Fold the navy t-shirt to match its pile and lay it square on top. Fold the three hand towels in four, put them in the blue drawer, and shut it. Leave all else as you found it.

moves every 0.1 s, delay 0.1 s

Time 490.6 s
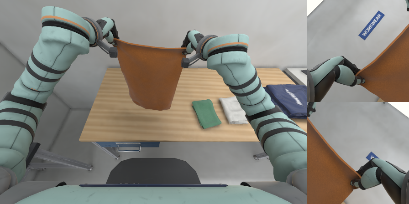C554 R535557351485581557491441581000t513531605i518543606m503538605e599583294 L471551352505583556482556419000t512469606i519458606m504459606e406572296 E500553

R504493499501500496500 L503504497501500497500
hold
R500498498
hold
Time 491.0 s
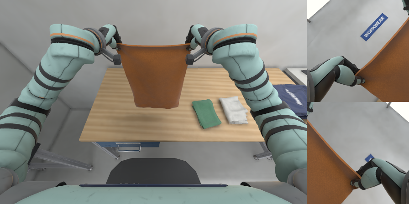C554 R537554351490581558486441580000t513531605i518543606m503538605e600580295 L472554351510581558486559420000t512469606i519458606m504459606e406576295 E500553

hold
hold
hold
hold
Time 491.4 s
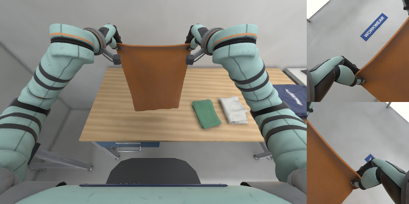C554 R537554351490581558486441580000t513531605i518543606m503538605e600580295 L472554351510581558486559420000t512469606i519458606m504459606e407576295 E500553

hold
hold
hold
hold
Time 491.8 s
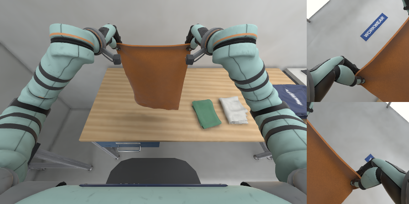C554 R537554351490581558486441580000t513531605i518543606m503538605e600580295 L472554351510581558486559420000t512469606i519458606m504459606e406576295 E500553

hold
hold
hold
hold
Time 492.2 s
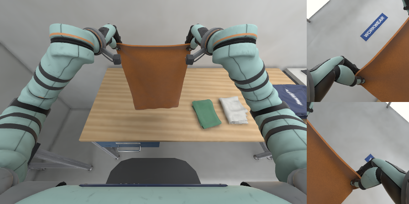C554 R537554351490581558486441580000t513531605i518543606m503538605e600580295 L472554351510581558486559420000t512469606i519458606m504459606e406576295 E500553

hold
hold
hold
hold
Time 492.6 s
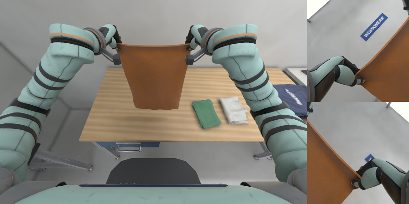C554 R537554351490581558486441580000t513531605i518543606m503538605e600580295 L472554351510581558486559420000t512469606i519458606m504459606e406576295 E500553

hold
hold
hold
hold
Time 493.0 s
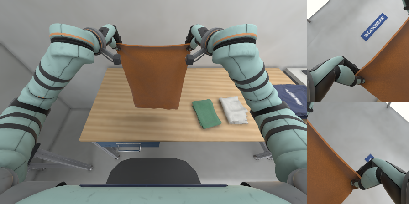C554 R537554351490581558486441580000t513531605i518543606m503538605e600580295 L472554351509581558486559420000t512469606i519458606m504459606e406576295 E500553

hold
hold
hold
hold
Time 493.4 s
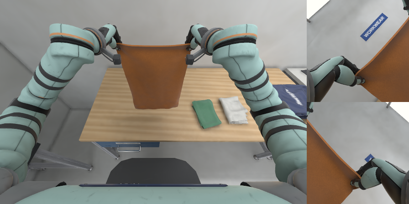C554 R537554351490581558486441580000t513531605i518543606m503538605e600580295 L472554351510581558486559420000t512469606i519458606m504459606e406576295 E500553

hold
hold
hold
hold
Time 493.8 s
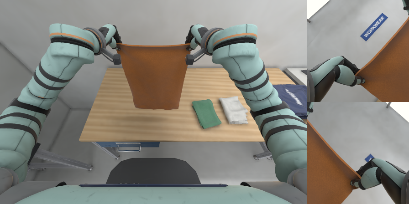C554 R537554351490581558486441580000t513531605i518543606m503538605e600580295 L472554351510581558486559420000t512469606i519458606m504459606e406576295 E500553

hold
hold
hold
hold
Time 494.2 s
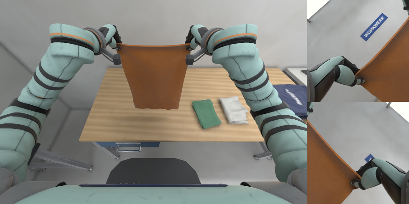C554 R537554351490581558486441580000t513531605i518543606m503538605e600580295 L472554351510581558486559420000t512469606i519458606m504459606e406576295 E500553

hold
hold
hold
hold
